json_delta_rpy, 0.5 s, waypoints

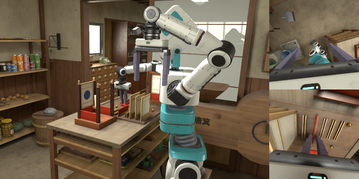R 429 -380 102, -7 -20 -98, 94 -33 0, 21. L 180 400 431, 0 0 -100, 87 -50 0, 128. Base. Camera 111 1350 604, 13 -97 -22, -99 -14 3

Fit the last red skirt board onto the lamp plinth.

{"right": {"position": {"x": -0.6, "y": -1.8, "z": -35.9}, "rotation": {"roll": -0.5, "pitch": 0.3, "yaw": -0.8}}, "left": {"position": {"x": -0.1, "y": 0.0, "z": 0.1}}}
